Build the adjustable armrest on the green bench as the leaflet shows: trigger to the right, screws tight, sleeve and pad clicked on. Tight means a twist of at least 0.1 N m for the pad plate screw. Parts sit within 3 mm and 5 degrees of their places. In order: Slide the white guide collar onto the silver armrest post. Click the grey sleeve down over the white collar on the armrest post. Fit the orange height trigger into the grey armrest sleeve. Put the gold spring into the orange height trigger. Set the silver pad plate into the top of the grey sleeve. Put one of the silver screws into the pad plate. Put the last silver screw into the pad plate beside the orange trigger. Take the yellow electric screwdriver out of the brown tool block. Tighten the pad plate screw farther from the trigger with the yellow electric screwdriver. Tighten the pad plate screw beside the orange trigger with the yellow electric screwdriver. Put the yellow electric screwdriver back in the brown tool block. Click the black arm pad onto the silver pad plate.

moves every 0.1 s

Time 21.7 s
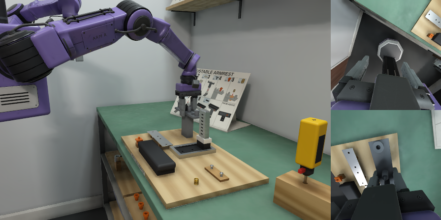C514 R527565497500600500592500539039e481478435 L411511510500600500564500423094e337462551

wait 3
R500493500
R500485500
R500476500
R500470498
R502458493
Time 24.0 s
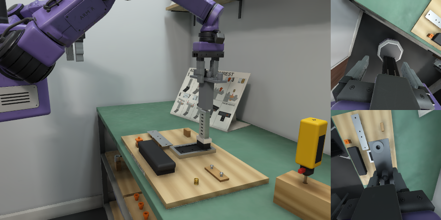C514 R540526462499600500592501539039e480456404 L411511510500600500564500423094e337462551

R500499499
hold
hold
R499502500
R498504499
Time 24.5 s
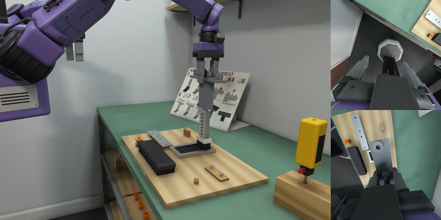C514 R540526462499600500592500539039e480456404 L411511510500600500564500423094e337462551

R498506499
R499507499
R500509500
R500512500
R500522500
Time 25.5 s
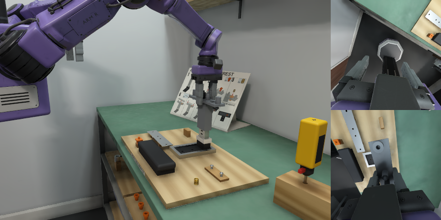C514 R539545462499600500592500539039e484462406 L411511510500600500564500423094e337462551

R499522500
R499513500
hold
hold
hold
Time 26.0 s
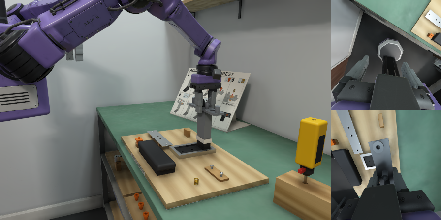C514 R539552462500600500592500539039e485464407 L410510510500600500564500423094e337462551

hold
R500506500
R500509499
R500513499
R500516499
R500517500
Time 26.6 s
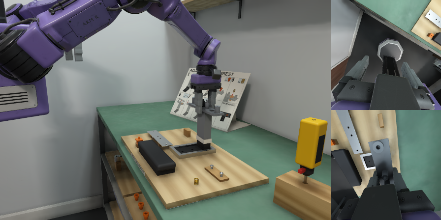C514 R539553462500600500592499539039e485464407 L410510510500600500564500423094e337462551

hold
hold
hold
R500507500
R500499500
R500498500
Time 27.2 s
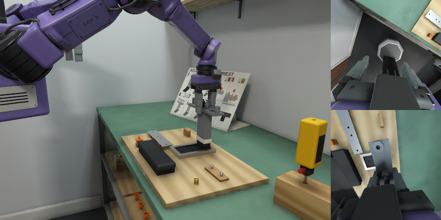C514 R539553462500600500592500539039e485464407 L410511510500600500564500423094e337463551

hold
hold
hold
hold
hold
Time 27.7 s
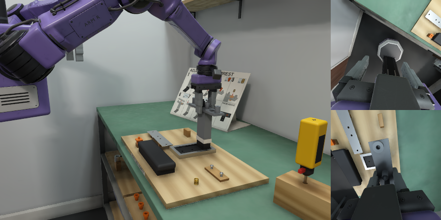C514 R539553462500600500592500539039e485464407 L411510510500600500564500423094e337462550

R500500500500500500516
hold
R499500499
hold
hold
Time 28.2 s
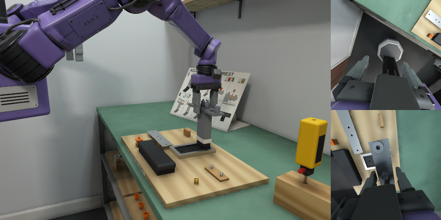C514 R539552462500600500592500539055e485464407 L410510510500600500564500423094e337462551

hold
hold
R500490500
R500479500
R497465501
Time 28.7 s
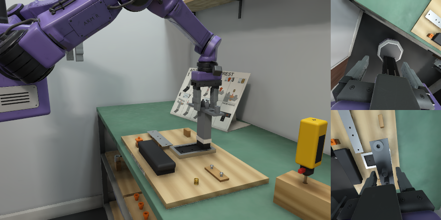C514 R539550462500600500592500539055e484463406 L411511510500600500564500423094e337462551

R491457501
R476457502e485477487
R461465504500500501487
R447486505
R441507506
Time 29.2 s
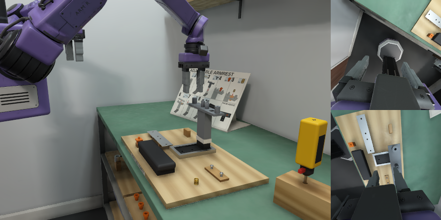C514 R526535463500600501592500539042e478453401 L411510510500600500564500423094e337462551

R439525506
R440534506
R441538505
R443539505
R444541505
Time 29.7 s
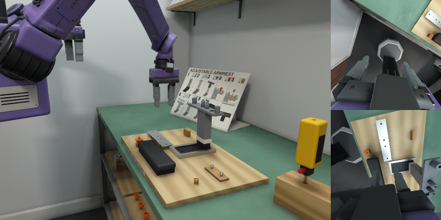C514 R501550466500600500592500538042e471447403 L411511510500600500564500423094e337462551

R446543505
R449546505
R454548504
R465545503
R477539502
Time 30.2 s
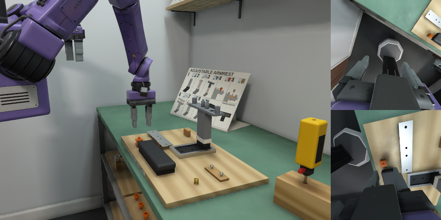C514 R482567468500600500592500538042e468448416 L411511510500600500564500423094e337462551

R488525501
hold
hold
R500501499500500500500
hold
R500500500
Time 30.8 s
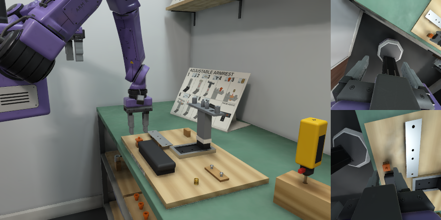C514 R479574468499600500592501539042e469450421 L411511510500600500564500423094e337462551

R501504501
R501512502
R501518502
R501520501
R501516501
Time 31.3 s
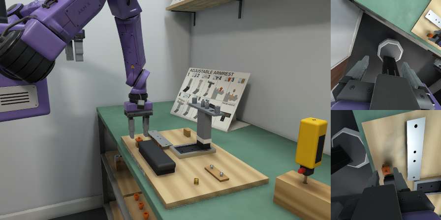C514 R480579468499600500592501539042e470453424 L411511510500600500564500423094e337462551

R500511500
hold
hold
R500501500
R500501500500500500473
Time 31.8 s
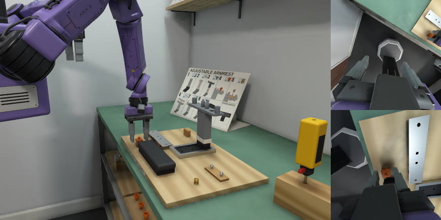C514 R480582468499600500592501539042e470455426 L411511510500600500564500423094e337462551

hold
hold
hold
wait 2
R500490500500500500490
R501479499e498489485
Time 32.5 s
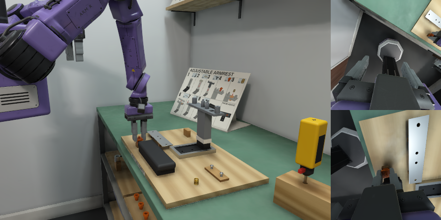C514 R480581468499600500592501539023e470454426 L411511510500600500564500423094e337462551

R507465498e498484473
R515457496e500483464
R529452493
R540451490
R549453487
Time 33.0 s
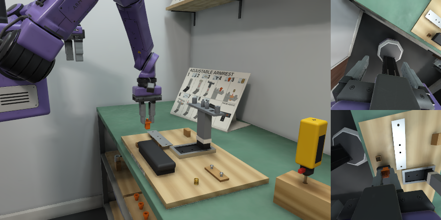C514 R490562466499600500592500539023e470448411 L410511510500600500564500423094e337462551

R553456486
R555458485
R557459485
R557461485
R558462485
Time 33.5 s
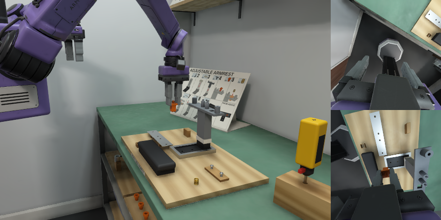C514 R513544460499600500592501539023e473448398 L411511510500600500564500423094e337462551

R559464484
R560468484
R561480484
R559494485
R546512488
